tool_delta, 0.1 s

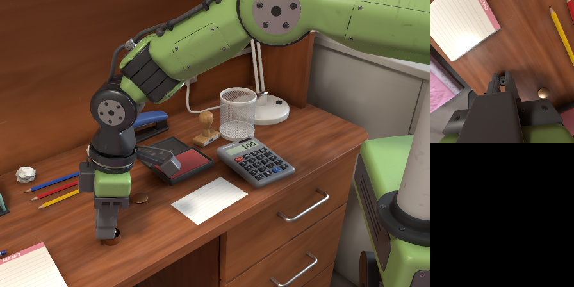R -177 494 540, -20 98 -5, -26 0 97, 15. Camera 1285, 0 53 85, 100 0 0

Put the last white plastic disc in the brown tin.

R500500501500500500496
